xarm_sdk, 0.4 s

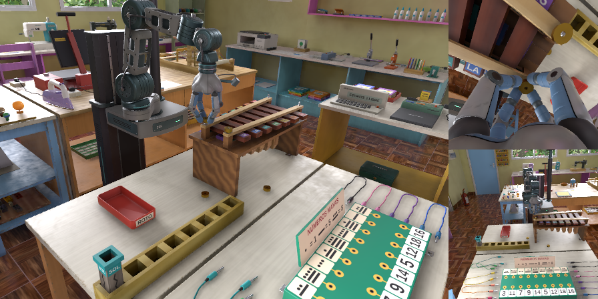R 499 -65 260, 0 0 -100, -26 -96 0, 21, tips 0 -16 156, 23 0 157, 0 24 157, -16 0 156. Base. Camera 1201 -846 642, -56 71 -44, 77 63 5
arm.set_servo_cartesian([499.4, -65.2, 260.2, -179.9, 0.1, -15.3])
arm.set_gripper_position(113)
arm.move_thumb(0.0, -16.2, 156.2)
arm.move_index(23.3, 0.0, 157.0)
arm.move_middle(0.0, 24.1, 157.3)
arm.move_ring(-16.1, 0.0, 156.5)
base.move(0.0, 0.0, 0.0)

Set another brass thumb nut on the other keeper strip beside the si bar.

arm.set_servo_cartesian([501.6, -64.6, 258.6, -179.9, 0.1, -33.9])
arm.set_gripper_position(32)
arm.move_thumb(0.0, -5.5, 151.0)
arm.move_index(-2.7, 4.0, 143.0)
arm.move_middle(1.0, -1.8, 143.3)
arm.move_ring(3.9, 4.0, 144.5)
